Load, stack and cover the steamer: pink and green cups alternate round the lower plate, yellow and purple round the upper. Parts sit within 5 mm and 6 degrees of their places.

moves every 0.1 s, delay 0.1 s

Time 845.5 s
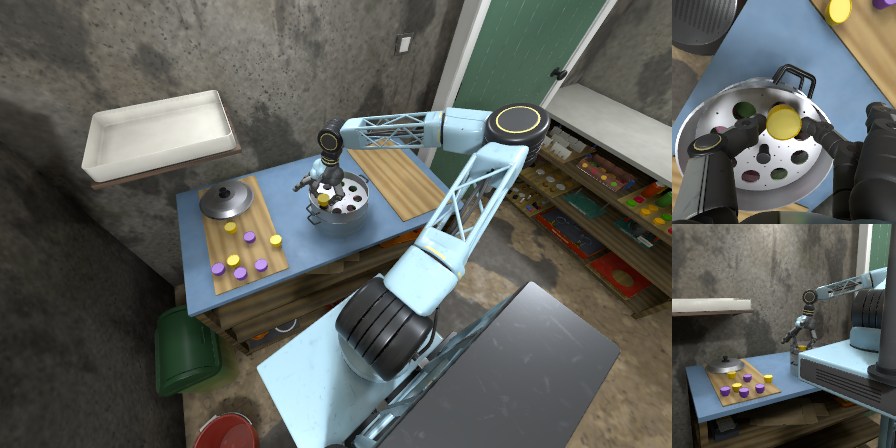C553 R485686426485599500414487549042t500465676i530611668m500531678r470611667e596587378

hold
R500502499
R500505500
R500508500e501506502
R500509500t500502500m500496499e501507502
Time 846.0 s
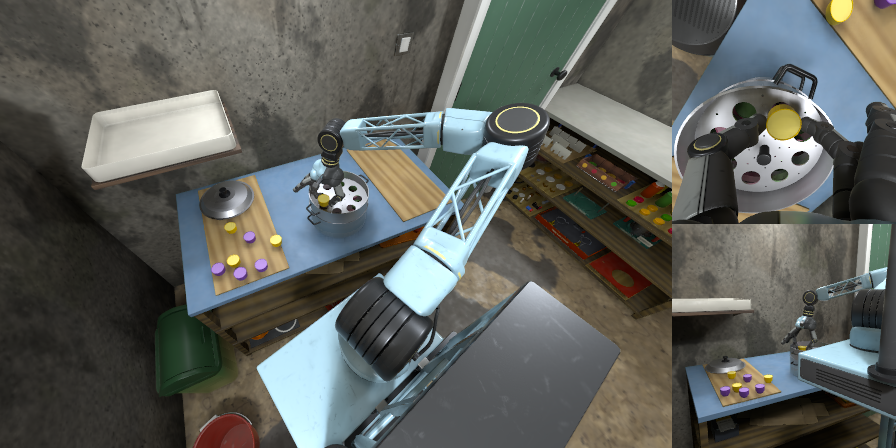C553 R485687426485599500414487549042t500465676i530611668m500531678r470611667e596587378

R500508500t500501500m500499500e500506502
R500506500t500499500m500501500e500503501
R500503500e500503501
Rt500499500m500501500
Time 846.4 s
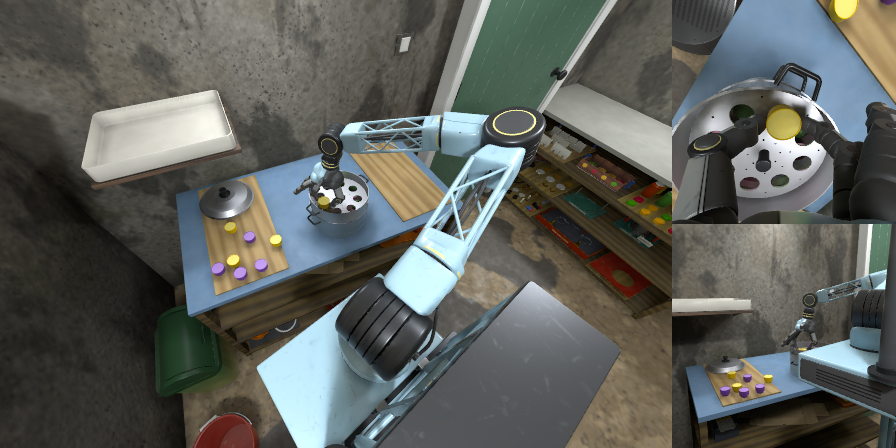C553 R485690426485599500414487549043t500465676i530611668m500532678r470611667e596589379

Rt500499500m500501500
R500501500t500498500m500502500
Rm500501500
R500499500t500499500i500502499m500501500r500502499
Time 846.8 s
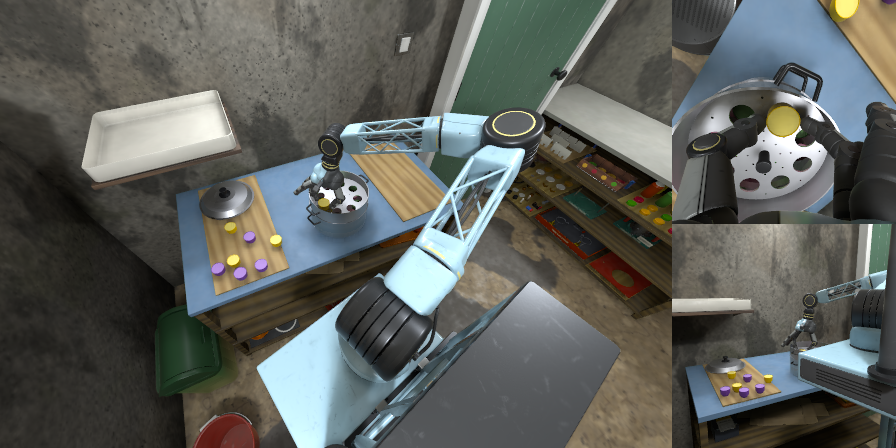C553 R485690426485599500414487549046t500464676i530611668m500533678r470611667e596590379

R500493500i500507495m500501500r500508495
R500486500i500510492r500510493
R499475499r500509493e501487494
R498466498i500507494r500506495e500483493
